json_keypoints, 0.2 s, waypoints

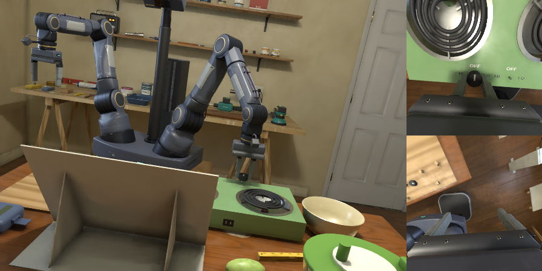R 321 -318 311, 0 0 -100, 1 -100 0, 110. L 233 512 104, 0 0 -100, 29 -96 0, 33. Base. Camera 1312 705 502, -92 -31 -25, -35 93 14
{"right": {"points": [321.4, -318.2, 431.3, 320.8, -253.0, 311.4, 321.9, -383.0, 311.2]}, "left": {"points": [233.2, 512.3, 223.9, 241.2, 486.7, 104.0, 225.7, 537.3, 103.9]}, "base": [0.0, 0.0, 0.000]}

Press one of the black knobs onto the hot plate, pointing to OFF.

{"right": {"points": [321.2, -318.3, 431.4, 320.6, -253.1, 311.5, 321.8, -383.1, 311.2]}, "left": {"points": [232.3, 511.0, 221.4, 235.5, 501.1, 101.4, 229.6, 520.3, 101.3]}}
